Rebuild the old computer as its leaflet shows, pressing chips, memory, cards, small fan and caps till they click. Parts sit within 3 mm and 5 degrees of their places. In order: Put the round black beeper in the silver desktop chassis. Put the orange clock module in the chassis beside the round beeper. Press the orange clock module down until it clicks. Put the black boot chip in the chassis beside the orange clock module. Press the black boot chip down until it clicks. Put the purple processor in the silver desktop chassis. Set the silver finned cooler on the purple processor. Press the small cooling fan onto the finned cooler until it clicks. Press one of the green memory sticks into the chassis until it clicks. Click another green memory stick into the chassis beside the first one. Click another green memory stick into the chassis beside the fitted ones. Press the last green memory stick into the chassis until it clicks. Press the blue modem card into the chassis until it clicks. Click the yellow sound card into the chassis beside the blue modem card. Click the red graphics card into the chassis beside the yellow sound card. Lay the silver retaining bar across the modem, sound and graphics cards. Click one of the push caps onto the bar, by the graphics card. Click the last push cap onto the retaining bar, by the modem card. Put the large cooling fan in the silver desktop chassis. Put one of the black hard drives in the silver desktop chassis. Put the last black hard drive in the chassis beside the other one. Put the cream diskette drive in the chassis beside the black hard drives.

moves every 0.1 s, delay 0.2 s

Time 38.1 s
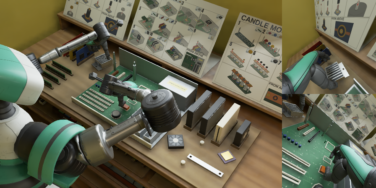C543 R482745502505600507560491579017t517525607i517569608m506544574r490542564l479540558e511667413 L451733577517598513561500421079t515500624i524406625m506406625r490460566l478461559e387699502

R500503499
R500505500r500499501
R500506500
R500506500
R500506500
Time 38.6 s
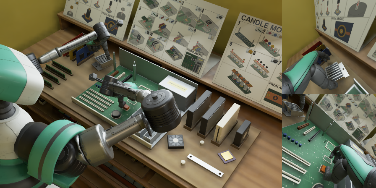C543 R483746502505600507560491580017t517525607i517569608m506544574r490540565l478539559e511667414 L451733577517598513561500421079t515500624i524406625m506406625r490460566l478461559e387699502

R500506500
R500508500
R500510500t501499501
R501511500
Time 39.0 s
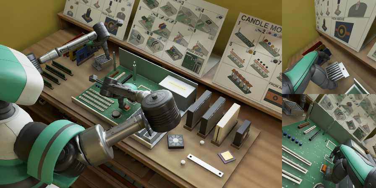C543 R482747502505600508560491580017t516525605i517569608m506544574r490540566l478539559e511668414 L451733576517598513561500421079t515500624i524406625m506406625r490460566l478461559e387699502

R502513500t502498503
R502514501t503497504
R501501501
R502501501t504496505
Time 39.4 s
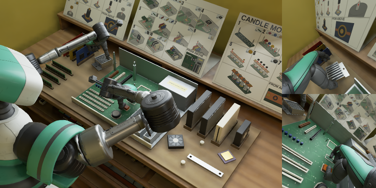C543 R482748502505600508560491580016t515526603i517569608m506544574r490540566l478539559e511668415 L450733576517598513561500421079t515500624i524406625m506406625r490460566l478461559e387699502

Rt503495505
hold
hold
hold
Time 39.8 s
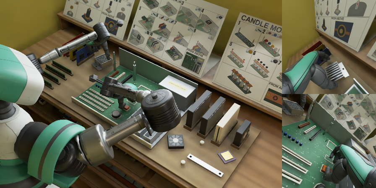C543 R482747502505600507560492580018t517524606i517569608m506544574r490540566l478539559e511668414 L451734577517598513561500421079t515500624i524406625m506406625r490460566l478461559e387699502

R503490499
R508476498
R520469495500501499500t501500500 L500500500
R532473490500502500500t499504498i500498500
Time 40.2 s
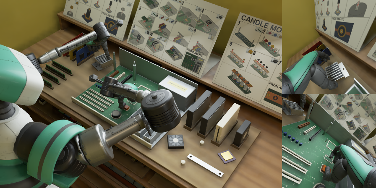C543 R483747502505600507560492580018t518523608i517569608m506544574r490540566l478539559e511667414 L451733577517598513561500421079t515500624i524406625m506406625r490460566l478461559e387699502

R542478487499503501500t498505497i500497499
R548481486t499503498i500498500
R551484486499502500500t499503498i500498499
R552486486499503500500t500499500i500500501e506511468
